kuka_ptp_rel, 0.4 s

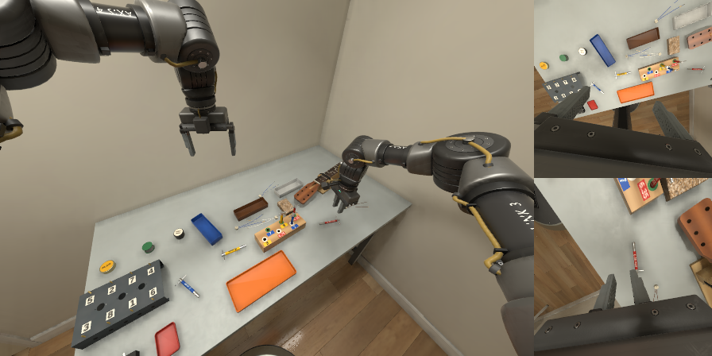R joints 94 28 -119 70 -65 12 29, 618 -312 173, 1 0 -100, 96 27 1, 25. L joints 129 8 -124 75 -74 44 151, 587 148 477, 0 0 -100, 0 -100 0, 110. Torso joints 854. Base. Camera 135 -1 759, 76 -2 -65, -2 -100 0

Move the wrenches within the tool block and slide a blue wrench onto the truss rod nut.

R: PTP_REL {A1 -1.89, A2 -3.41, A3 1.64, A4 4.36, A5 -2.52, A6 -10.33, A7 16.58}
L: PTP_REL {A1 -0.02, A2 0.04, A3 -0.04, A4 -0.02, A5 0.02, A6 0.00, A7 -0.06}
